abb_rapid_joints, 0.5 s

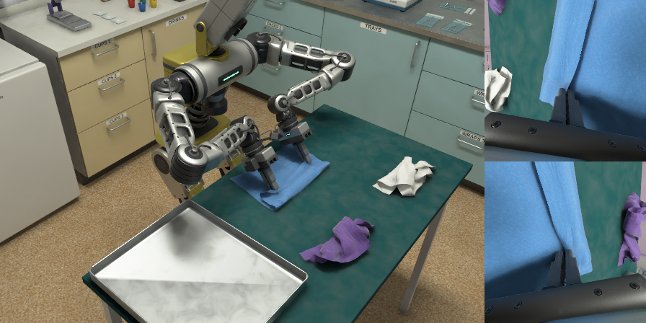R joints 83 36 -106 138 34 -92 18, 375 -104 23, 62 -1 -79, 79 -1 62, 4. L joints 83 31 -106 135 36 -92 18, 378 78 22, 61 -1 -79, -79 1 -61, 2. Torso joints 361. Base. Camera 1016 -1039 1003, -50 61 -62, 77 64 1
T_ROB_R: MoveAbsJ [82.9,36.2,-106.0,138.2,34.4,-92.0,17.6], vmax, fine, tool0;
T_ROB_R: g_MoveTo 4.2;
T_ROB_L: MoveAbsJ [83.2,30.6,-105.6,135.1,35.9,-92.5,18.3], vmax, fine, tool0;
T_ROB_L: g_MoveTo 2.0;
Set_torso [361.3];
Set_base [0.0,0.0,0.0];

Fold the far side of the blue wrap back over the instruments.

T_ROB_R: MoveAbsJ [84.8,36.1,-103.2,138.6,39.8,-92.9,16.2], vmax, fine, tool0;
T_ROB_R: g_MoveTo 19.8;
T_ROB_L: MoveAbsJ [85.1,31.6,-102.7,135.9,41.1,-92.6,16.6], vmax, fine, tool0;
T_ROB_L: g_MoveTo 20.0;
